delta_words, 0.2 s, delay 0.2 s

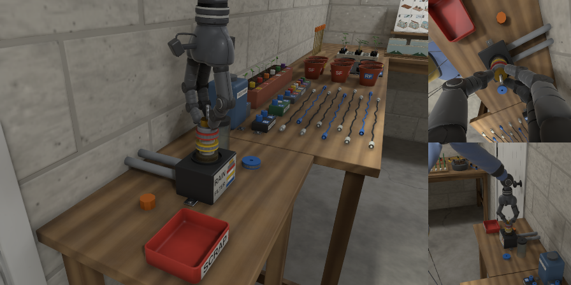R -9 225 610, -3 100 4, -54 -5 84, 19, tips 0 -22 176, 15 19 178, -15 20 177. Camera 398, 1 42 91, 100 -2 0

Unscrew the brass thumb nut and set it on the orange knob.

R left 2 cw 47 open 7t500497500i500504500m500503500
